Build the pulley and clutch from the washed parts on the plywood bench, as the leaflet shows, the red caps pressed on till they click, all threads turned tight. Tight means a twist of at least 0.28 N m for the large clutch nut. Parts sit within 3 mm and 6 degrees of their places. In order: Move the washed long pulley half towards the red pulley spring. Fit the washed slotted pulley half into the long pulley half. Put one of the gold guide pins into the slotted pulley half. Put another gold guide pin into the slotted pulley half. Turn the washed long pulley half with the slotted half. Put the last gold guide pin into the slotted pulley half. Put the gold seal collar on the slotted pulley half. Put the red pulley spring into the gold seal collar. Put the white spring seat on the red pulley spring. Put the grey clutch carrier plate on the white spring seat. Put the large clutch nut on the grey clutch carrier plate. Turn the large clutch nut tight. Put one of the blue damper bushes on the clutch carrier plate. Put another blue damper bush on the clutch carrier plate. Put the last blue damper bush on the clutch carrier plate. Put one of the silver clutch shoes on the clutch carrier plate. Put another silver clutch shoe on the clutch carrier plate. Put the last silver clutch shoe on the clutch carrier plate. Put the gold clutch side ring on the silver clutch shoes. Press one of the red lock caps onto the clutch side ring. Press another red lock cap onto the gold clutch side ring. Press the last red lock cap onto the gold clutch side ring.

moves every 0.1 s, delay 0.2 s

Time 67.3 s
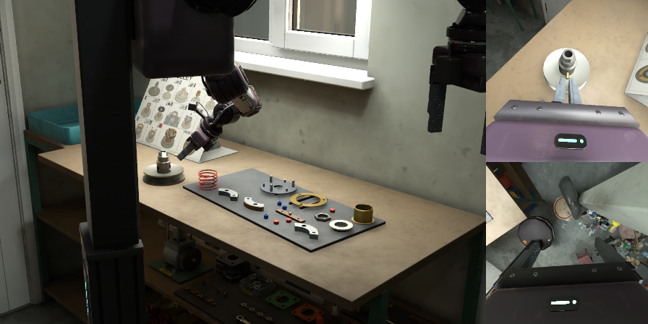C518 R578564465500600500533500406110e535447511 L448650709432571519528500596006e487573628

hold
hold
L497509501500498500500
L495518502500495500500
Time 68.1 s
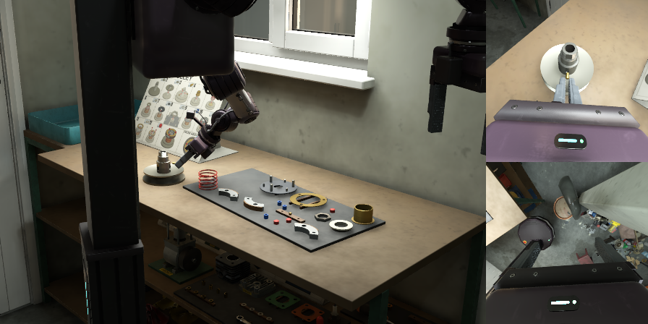C518 R578564465500600500533500406110e535447511 L446657710431571516522500597006e485572635

L493499500
hold
L498499499
hold
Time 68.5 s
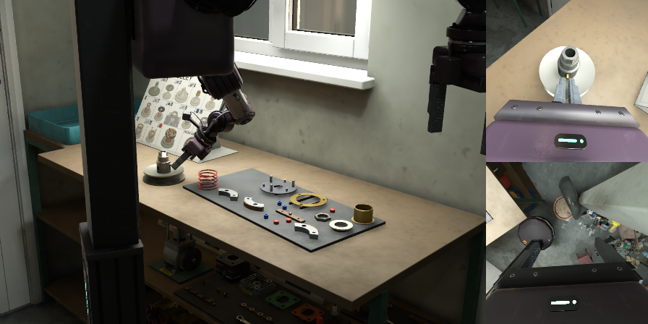C518 R578564465500600500533500406110e535447511 L444657711431571515521500598006e484572637

L499500499
hold
L499500500
hold
L499500501
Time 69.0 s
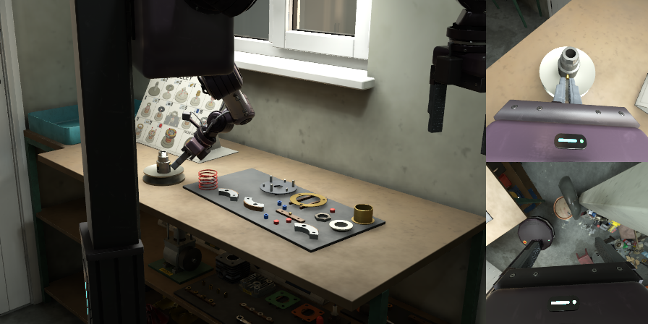C518 R578564465500600500533500406110e535447511 L444657711431571515521500598006e484572636

L499499501
L498499500
hold
L497499499
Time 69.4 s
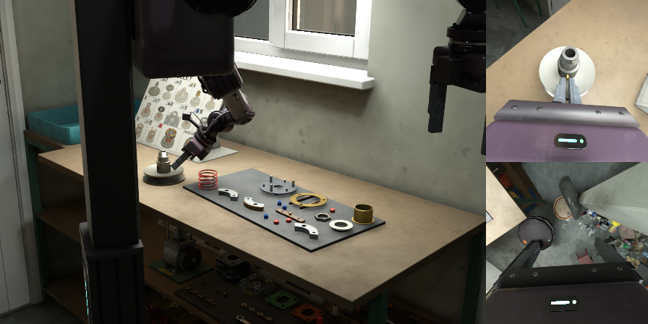C518 R578564465500600500533500406110e535447511 L444657711431571515521500598006e484572637

hold
hold
L499501499
L499500500
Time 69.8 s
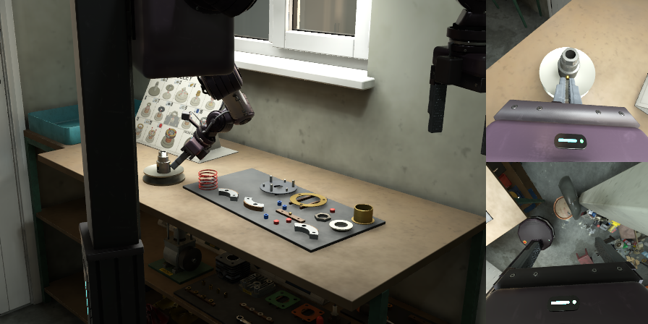C518 R578564465500600500533500406110e535447511 L443657711431571515521500598006e484572636

hold
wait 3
L499500500
L498500500
hold
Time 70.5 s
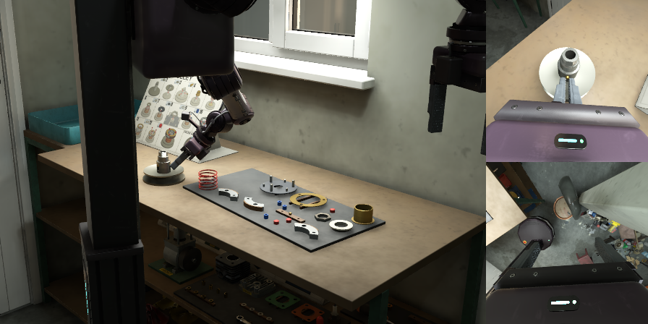C518 R578564465500600500533500406110e535447511 L443657711431571515521500598006e484572637

L497500500
hold
L497500500
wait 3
L498500500500500500510
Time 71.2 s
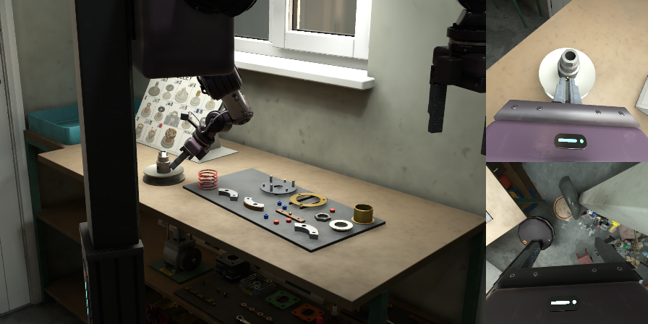C518 R578564464500600500533500406110e535447511 L442657711431571515522500598006e483572636

hold
hold
hold
L501500498
L504500496
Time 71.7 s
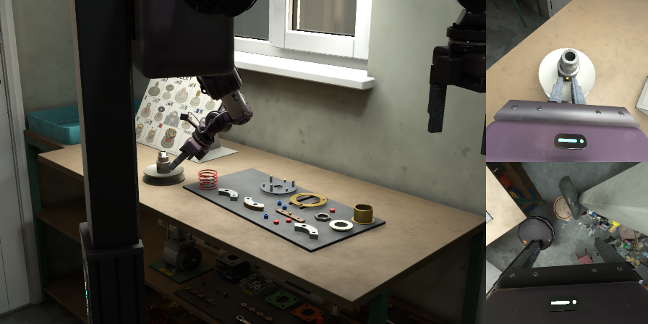C518 R578564465500600500533500406110e535447511 L442657711431571515522500598016e483572637

L505499496
L503499498
hold
hold
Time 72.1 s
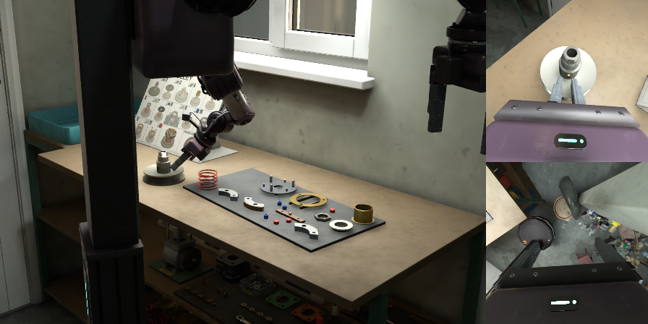C518 R578564465500600500533500406110e535447511 L444657710431571515521500598016e484572636

hold
L499499499500500500484
hold
hold
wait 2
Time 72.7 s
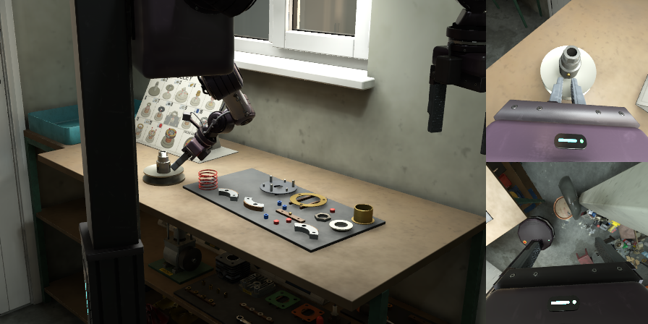C518 R578564465500600500533500406110e535447511 L444657710431571515521500598002e484572636

hold
L498500500
L496499501
L494499501
L495499500
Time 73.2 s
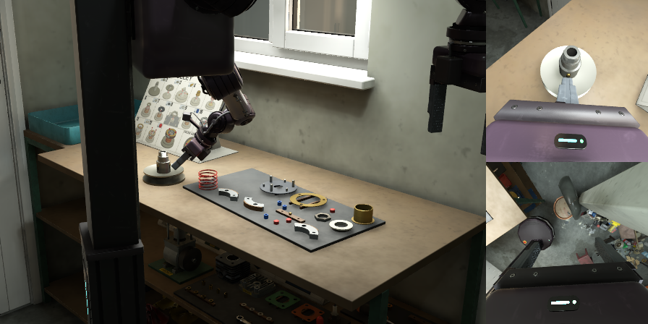C518 R578564465500600500533500406110e535447511 L443657710431571515522500598000e484572636

L496499500
hold
L497499500
hold
hold
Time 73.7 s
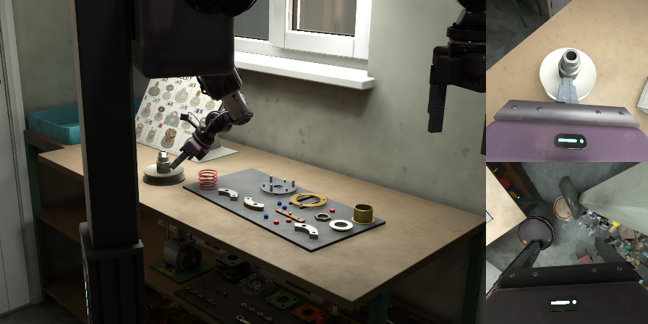C518 R578564465500600500533500406110e535447511 L442657711431571515522500598000e484573636

hold
L502497499
L505491498
L505476498
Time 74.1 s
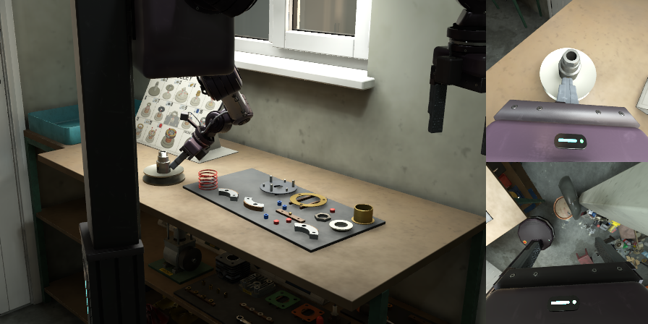C518 R578564465500600500533500406110e535447511 L442657710431571515521500598000e484573636

L502461499
L501453499e518494486
L500454499e525488491
L499471498e518490496
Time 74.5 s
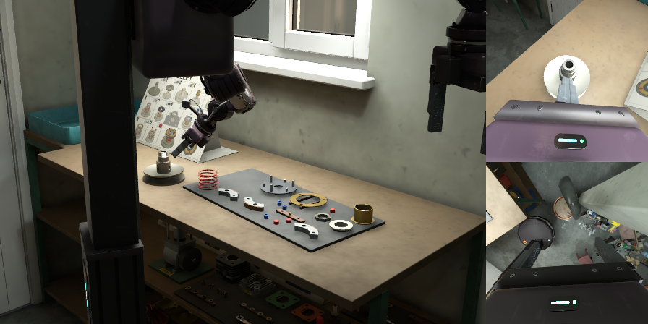C518 R578564465500600500533500406110e535447511 L444642710431571516522500598000e489572629

L498491499
L498500500
hold
hold
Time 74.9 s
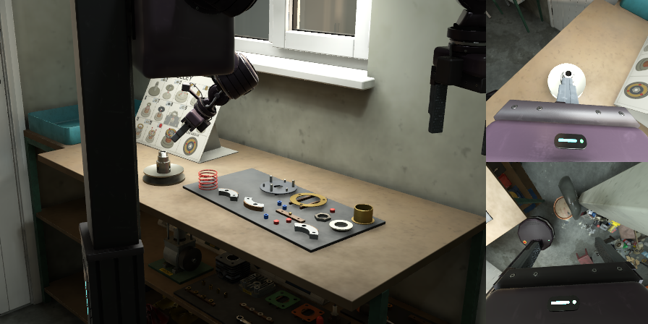C518 R578564465500600500533500406110e535447511 L444635710431571515522500598000e493570628

L500500501501500499500
L501503505502501497500
L502507511504502494500
L503510517506504491500e492506498
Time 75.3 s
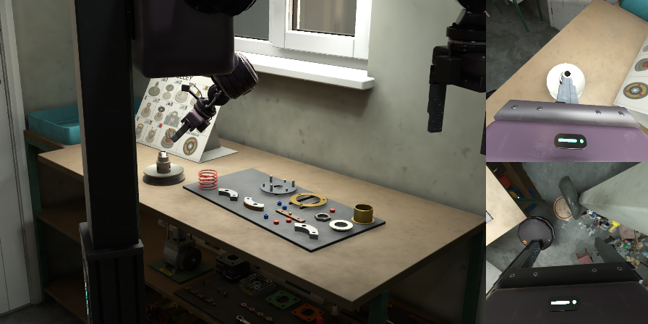C518 R578564465500600500533500406110e535447511 L444635711432572517522498598000e493570628

L505512521508505488500e488508496
L508513524508506485500e487508496
L513513526507508482500e486508497
L518513525506510480500e483510496
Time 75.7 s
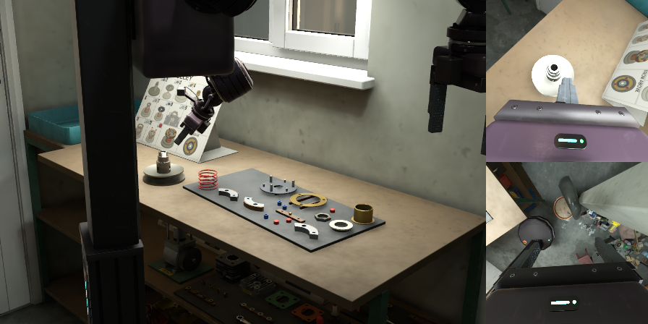C518 R578564465500600500533500406110e535447511 L447641720447580529527484595000e489572627

L522511520503512479500e481510495
L525509513499513479500e480510495
L523506506496512479500e477509495
L512501500495509480500e475509496
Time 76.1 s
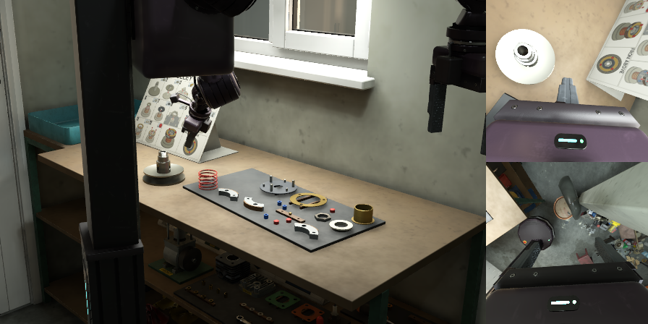C518 R578564465500600500533500406110e535447511 L457646729479590538536471589000e481577626

L496495497494504483500e474508497
L484490494493500486500e474507500
L478487490491498490500e474505501
L475486484489497494500e475504501
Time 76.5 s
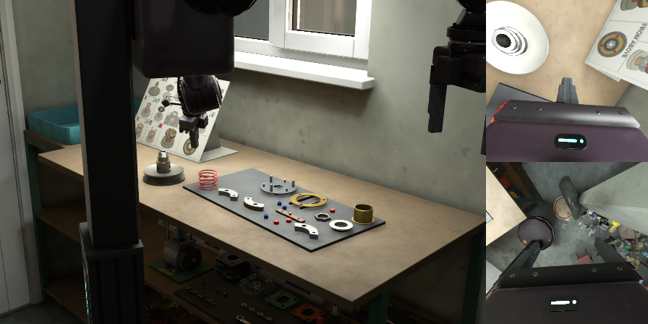C518 R578564465500600500533500406110e535447511 L457644728505595530534471589000e469580624

L473485480488497497500e477503501
L471485479489497500500e480502501
L472487480490497503500e482501501
L475488481490497504500
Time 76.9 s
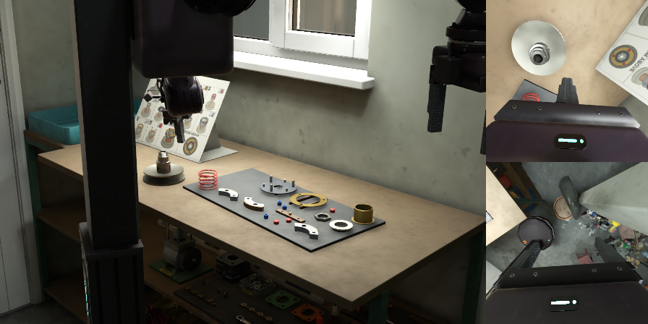C518 R578564465500600500533500406110e535447511 L446638720508599513529485594000e459582624

L478489484492498504500
L482491488494498504500
L488495492
L494498496498499501500
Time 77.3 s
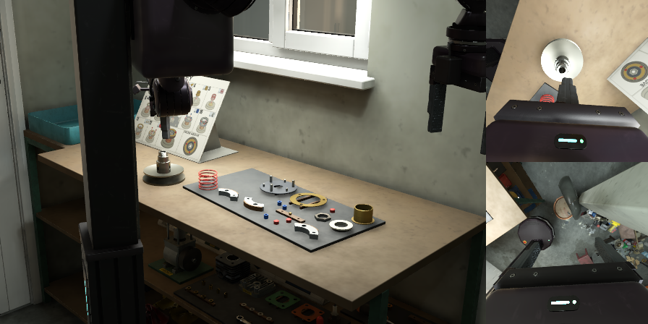C518 R578564465500600500533500406110e535447511 L436634714501600502526498597000e453582624

hold
hold
hold
hold
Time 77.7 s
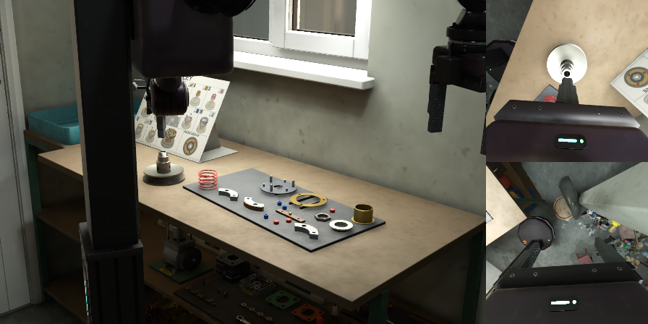C518 R578564465500600500533500406110e535447511 L435633713500600500525500597000e452582624

L500512499501501500540
L500523499501501500540
L500522499500500500540
L500514500500500500540
L500509500500500500540
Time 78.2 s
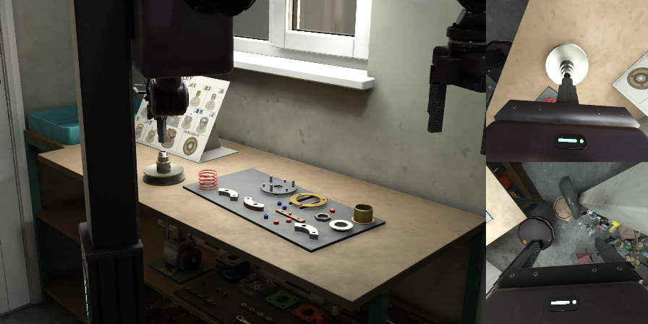C518 R578564465500600500533500406110e535447511 L435640713500600500526500597000e452582624

L499505500500500500540
hold
hold
L499499499
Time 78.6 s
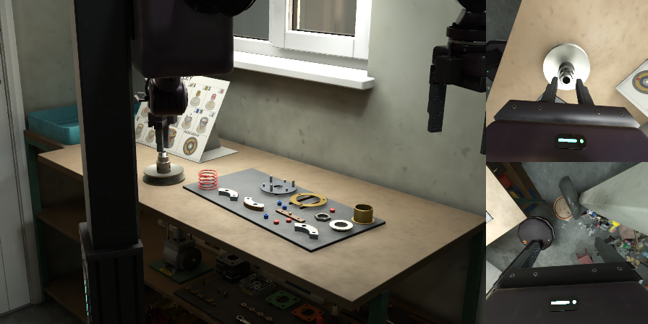C518 R578564465500600500533500406110e535447511 L436644713500600500526500597049e451582624

hold
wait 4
L500499498
hold
L499500499
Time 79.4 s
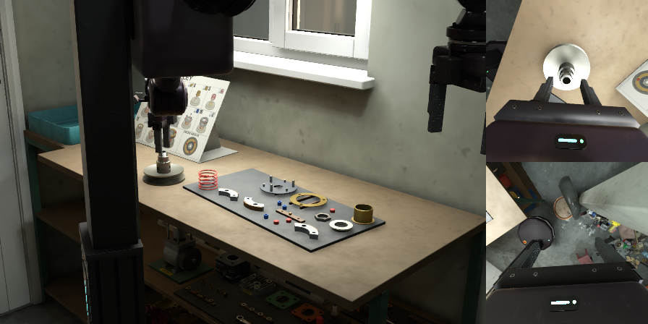C518 R578564465500600500533500406110e535447511 L436643713500600500526500597053e451582624

hold
L499501500
L499509500
L499517500
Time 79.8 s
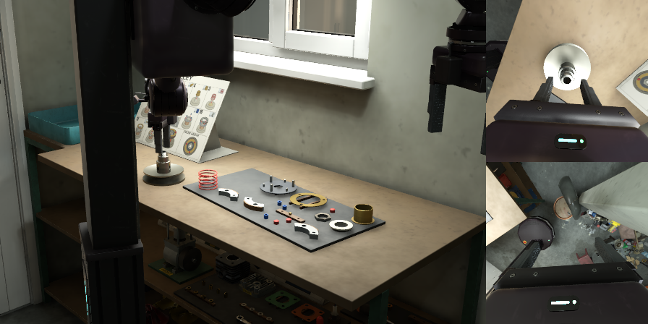C518 R578564465500600500533500406110e535447511 L435644713500600500526500597053e451582624

L499519500
L499515500
L499508500
hold
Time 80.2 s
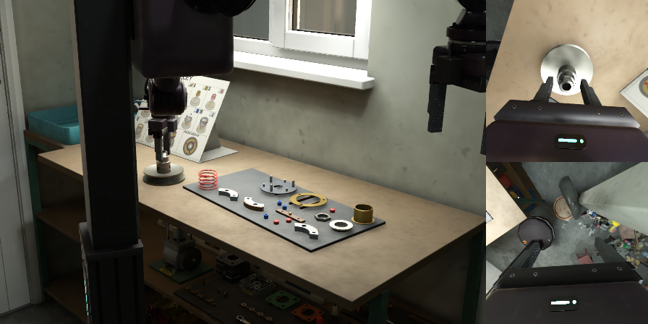C518 R578564465500600500533500406110e535447511 L435651713500600500526500597053e451582625

hold
L499499499501500500460
L499500499500500500460
L499500499500500500460
hold
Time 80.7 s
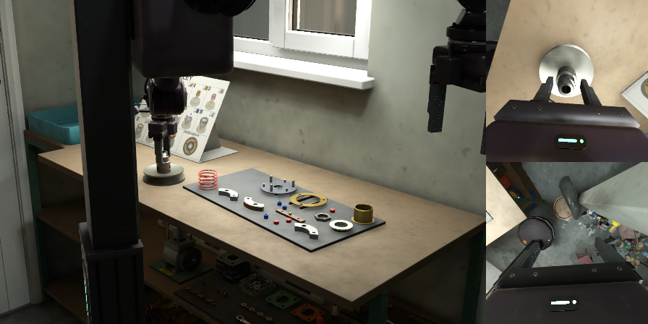C518 R578564465500600500533500406110e535447511 L435652713500600500526500597053e451582625

hold
L500499499500500500460
L500499500500500500466
hold
